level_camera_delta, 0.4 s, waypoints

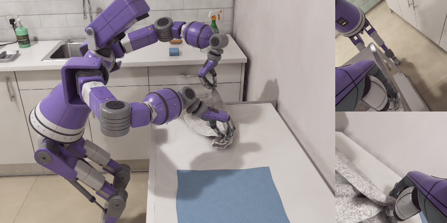R 191 668 1117, 24 97 -3, 97 -24 1, 6, tips 15 42 124, 21 64 126, 4 61 125, -13 56 122. L 191 622 1507, 37 93 1, 93 -37 1, 2, tips 14 -31 126, 19 -48 125, 3 -49 126, -13 -47 122. Camera 712, -1 45 89, 100 3 0

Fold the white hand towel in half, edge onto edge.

R508511498500500500529t500476501i500512500m500515500r500516500 L504506500500499500498t503475492i500512495m502509495r500500500
